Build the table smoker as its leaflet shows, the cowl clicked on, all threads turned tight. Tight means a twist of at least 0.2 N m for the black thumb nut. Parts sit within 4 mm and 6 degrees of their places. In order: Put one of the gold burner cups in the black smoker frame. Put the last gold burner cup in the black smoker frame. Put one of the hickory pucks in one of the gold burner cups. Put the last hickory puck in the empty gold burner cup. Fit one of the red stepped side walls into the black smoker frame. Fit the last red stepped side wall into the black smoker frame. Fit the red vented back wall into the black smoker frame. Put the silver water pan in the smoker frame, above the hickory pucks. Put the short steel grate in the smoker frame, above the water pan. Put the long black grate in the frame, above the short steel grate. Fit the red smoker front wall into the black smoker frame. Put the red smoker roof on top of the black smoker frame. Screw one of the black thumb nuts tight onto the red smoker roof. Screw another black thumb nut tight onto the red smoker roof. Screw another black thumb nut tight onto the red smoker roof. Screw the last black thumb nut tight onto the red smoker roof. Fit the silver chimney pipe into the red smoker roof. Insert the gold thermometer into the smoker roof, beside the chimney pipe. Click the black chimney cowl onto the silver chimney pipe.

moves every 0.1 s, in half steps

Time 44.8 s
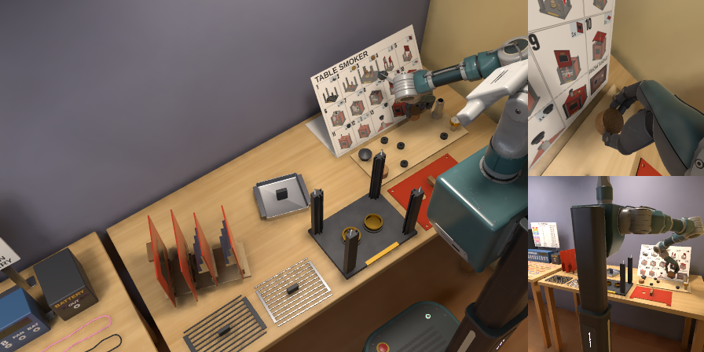C554 R598844558500600500573500569038t515520624i524574625m506573625r491540558l479540553e647758517

R498390494500472500500t501514497i499492498m500493498l500501498e551442494
R498390489500472500500t501513498i499492499e547448492
R495392484500470500500t501516497i499491499m500492498r500501499l500501499
R492392479500470500500t501521495i499489498m500490497r500502499
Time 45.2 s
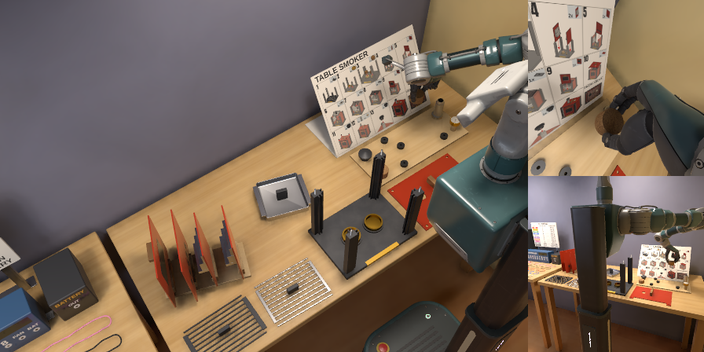C554 R598822556500600500556500583039t515519624i524574626m506573625r490541556l478542552e658747515

R490394473502472499500t502523494i498488497m500489497
R488396463501472497500e535458485
R483404451499470498500t502522495i498489498m500490497e526460486
R477416438500470500500t502523495e520468487
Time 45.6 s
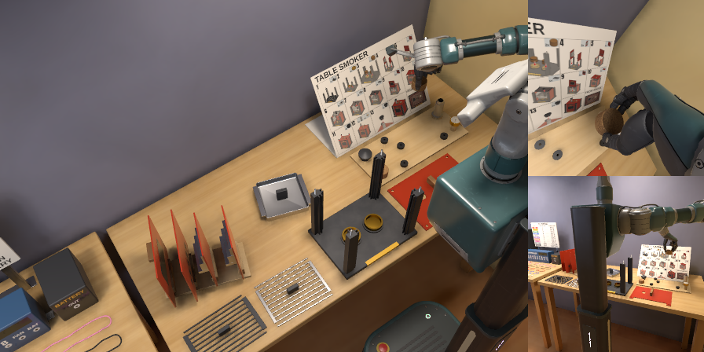C554 R595801548500600500538500593038t515520624i524574625m506573625r490543556l478542551e665738512

R475436431500474500500
R475458431500478500500
R479476440497482499500
R484488456499488498500
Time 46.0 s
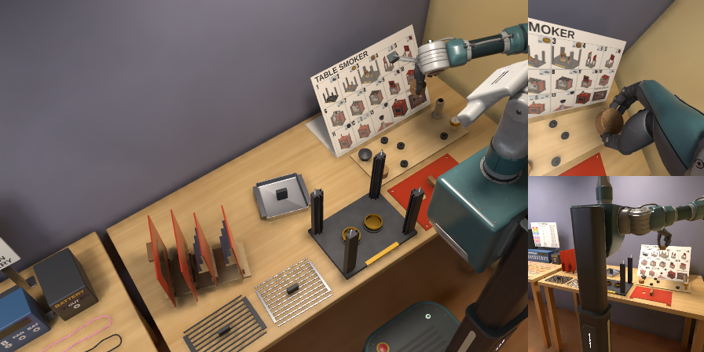C554 R590793535500600500523500597038t515520624i524574626m506573625r490543556l478542551e666735511

R489494471500492500500t501521495
R495498484
hold
hold
hold
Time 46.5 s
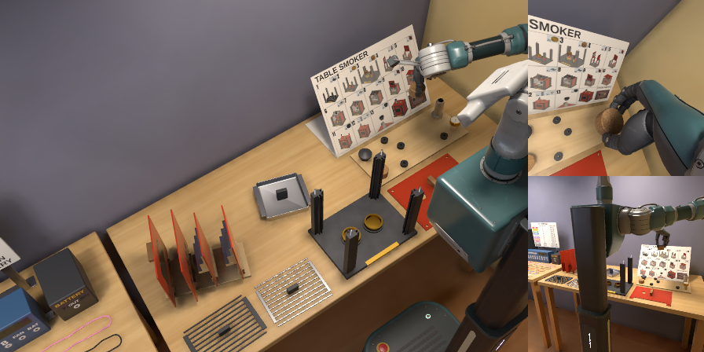C554 R589793533500600500521500598038t515520624i524574626m506573625r490543556l478542551e666735511

B498502500
B494509500
B489519500
B483530500
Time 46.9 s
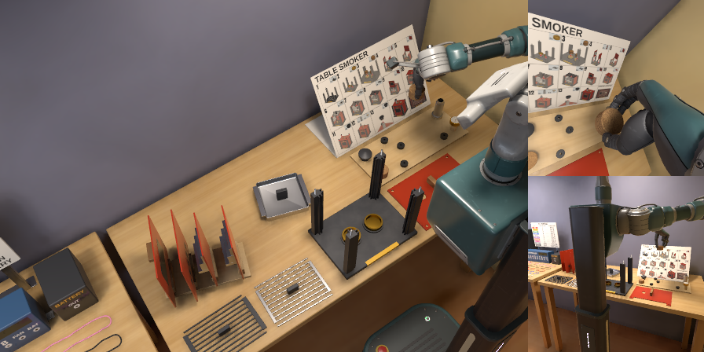C554 R588793530500600500521500598038t515520624i524574626m506573625r490543556l478542551e664734507

B477539500
B472547500
B468552500
B466556500
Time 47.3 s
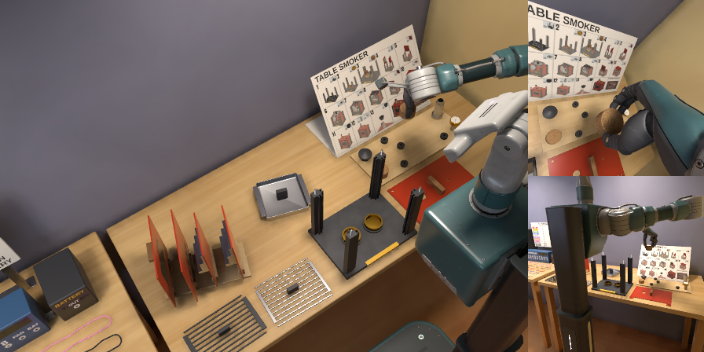C554 R577792510500600500521500598038t515520624i524574626m506573625r490543556l478542551e654734488

B465558500
B465559499
B465558499
B467554500
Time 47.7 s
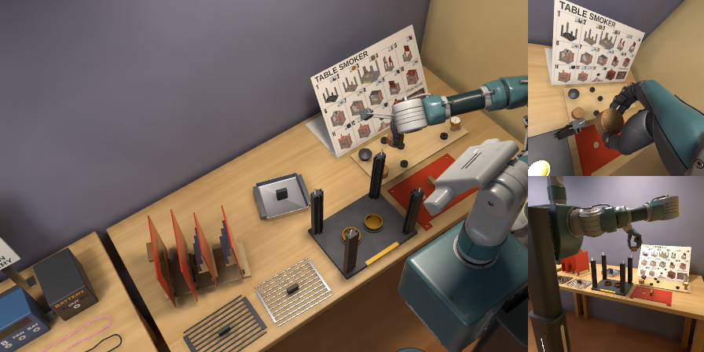C554 R565793485500600500521500598038t515520624i524574626m506573625r490543556l478542551e641735462

B471549500
B475542500
B480534500
B485525500
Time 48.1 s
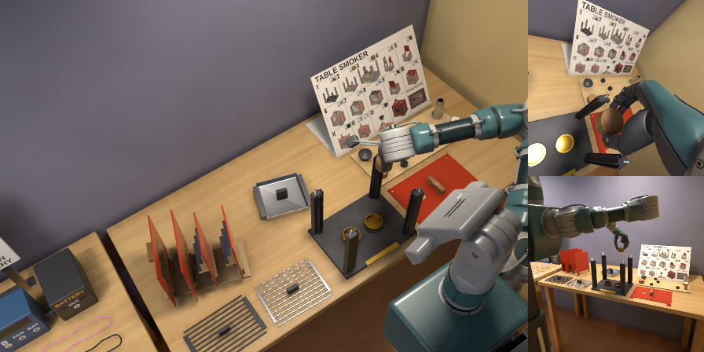C554 R555793466500600500521500598038t515520624i524574626m506573625r490543556l478542551e632735443

B491515500
hold
hold
hold
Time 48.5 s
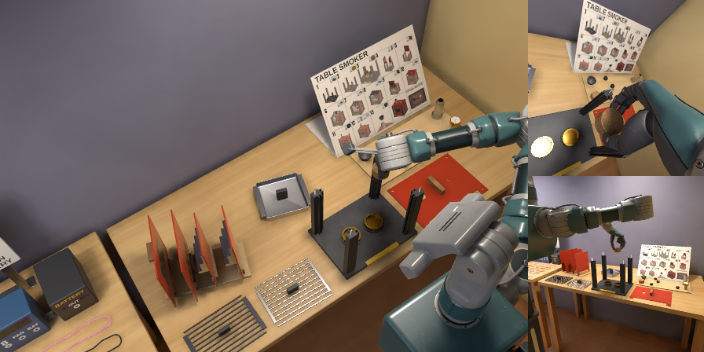C554 R553793462500600500521500598038t515520624i524574626m506573625r490543556l478542551e630735439

hold
hold
hold
hold
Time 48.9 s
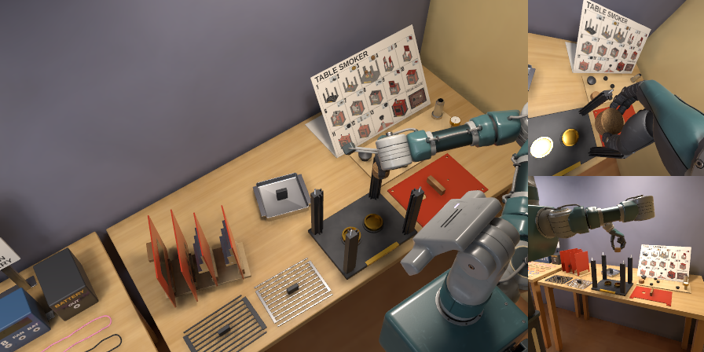C554 R553793462500600500521500598038t515520624i524574626m506573625r490543556l478542551e630734440

hold
R501516497
R500536496
R498560494501500502500
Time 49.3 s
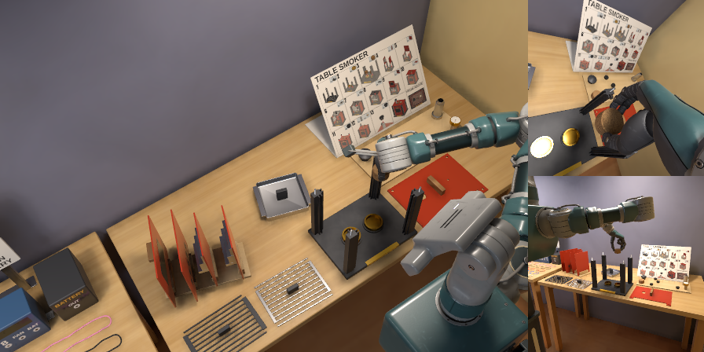C554 R553796462500600500521500598038t515520624i524574626m506573625r490543556l478542551e629736440

R498576494
R500594496e493538507
R501602497e486534509
R499606498
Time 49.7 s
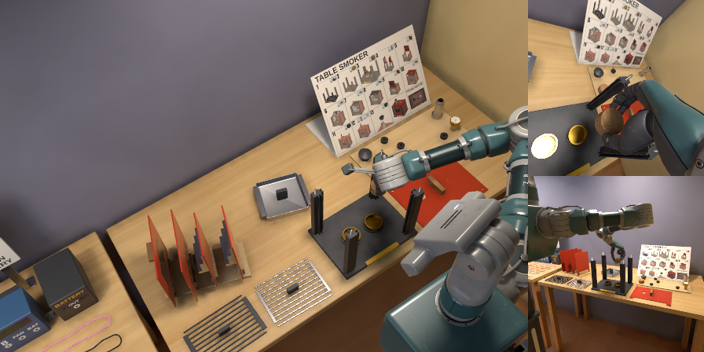C554 R553815462500600500521500598038t515520624i524574626m506573625r490543556l478542551e627743442

R498606497501500502500
R500606496
R500602496e475544506
R500590496
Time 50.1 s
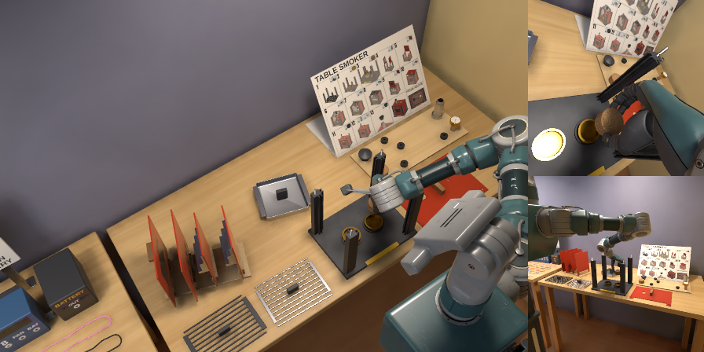C554 R553837461499600500521500598038t515520624i524574626m506573625r490543556l478542551e622753443

R499574498
R499554498
R501536497
R500516496
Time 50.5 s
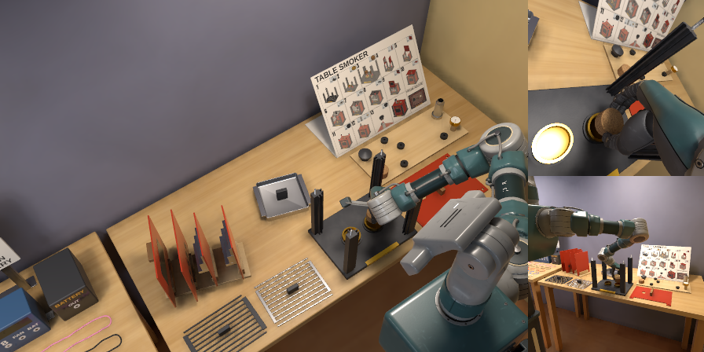C554 R553850461499600501521500598038t515520624i524574626m506573625r490543556l478542551e619760444

hold
R499498498
hold
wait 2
R500504496
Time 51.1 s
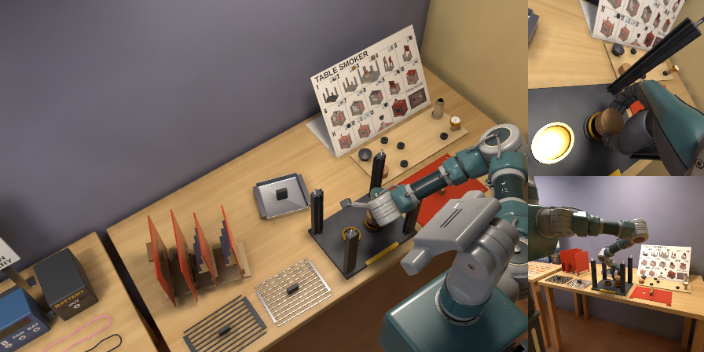C554 R553851461499600501521499598038t515520624i524574626m506573625r490543556l478542551e618760444

R498512494
R498514494
R500514496
R502512499e497498502
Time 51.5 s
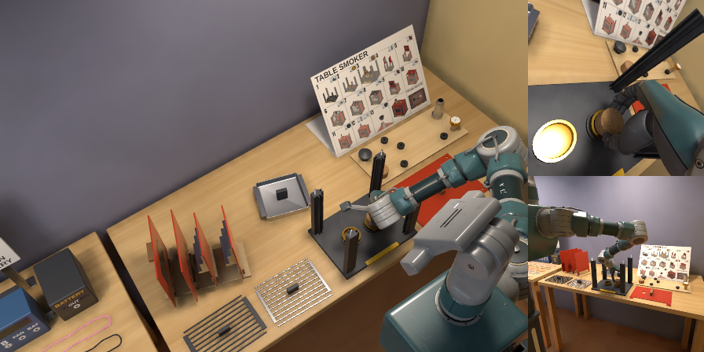C554 R553854461499600501521499598038t515520624i524574626m506573625r490543556l478542551e618762444

R503510501e497496502
R500506500e500502500
R500506496e502506499
R500508496e497506499
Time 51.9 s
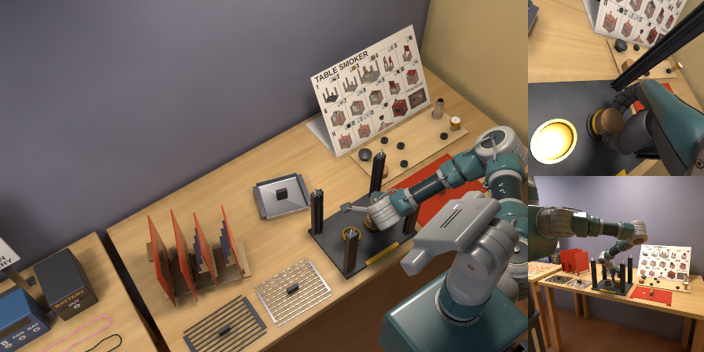C554 R553856461499600501521499598038t515520624i524574626m506573625r490543556l478542551e617762444

R498510497
R499512498
R499512498
hold
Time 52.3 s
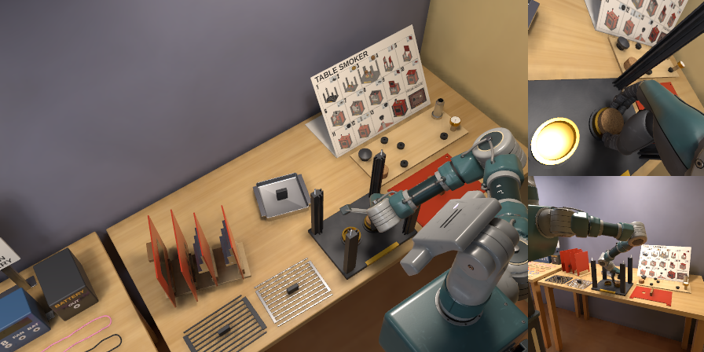C554 R553858461499600501521499598038t515520624i524574626m506573625r490543556l478542551e616763444

hold
hold
R501500497t501515497i499491498m501493498
R501498497t500505499i500497499m500497499
Rt500499500i500501500m500501500
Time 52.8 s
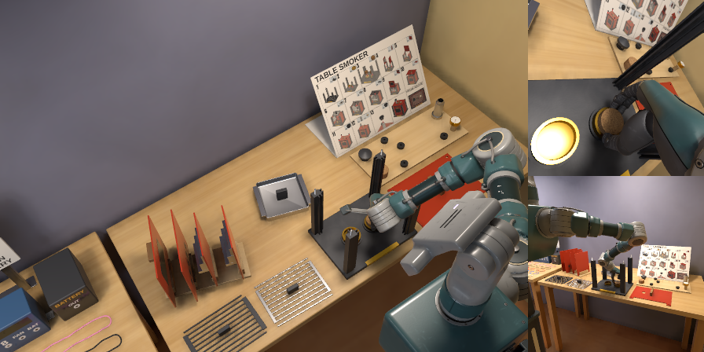C554 R553858461499600501521499598040t515519624i524574625m506573625r490543556l478542551e616763444

R501496497t500499500i500502500
Rt500499500i500502500m500502500
R499496498t500498500i500502500m500502500
R499496498t500495500i500505500m500506500r500499501l500499501
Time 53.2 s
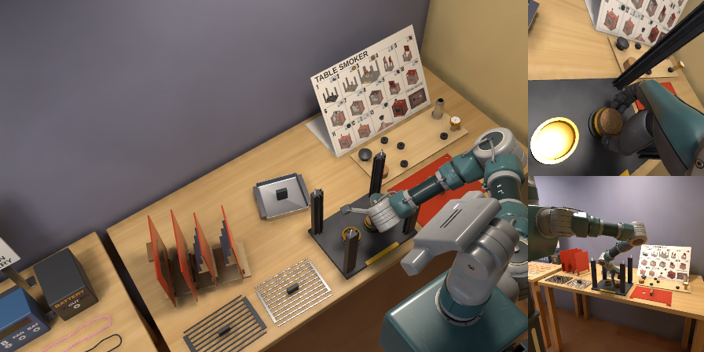C554 R553858461499600501521499598045t515516624i524577625m506576625r490543556l478542551e616763444

R499492498t500490500i500510500m500511500r500497503l500500503
R501476497r500498506l500498505
R501456497r500499504l500499503
R498432497r500500503l501498504e519466500
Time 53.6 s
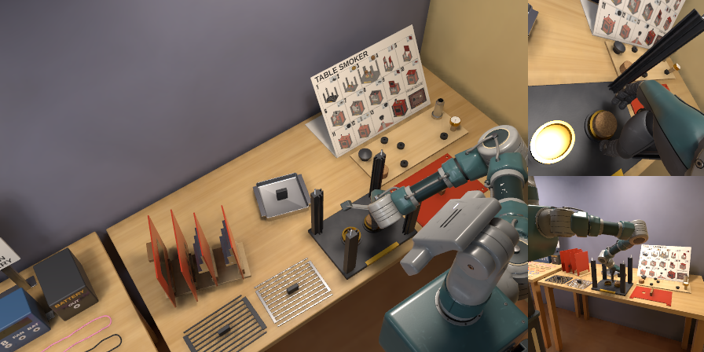C554 R553851461499600501521499598063t515507624i524586625m506586625r490540561l478540556e618761444

R498414497r500500502e523456499
R499398498r500500502l501499503e527446497
R501390497r500500502
R501384497r500500502
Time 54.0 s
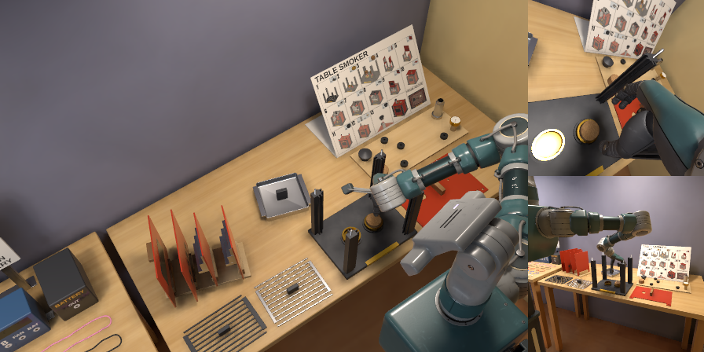C554 R553830461499600501521499598064t515507624i524586625m506586625r490540564l479539559e623751443

R501386497r500500502l500500501
R499386498r500500502e524454489
R499388498e517450489
R499392503499494498500
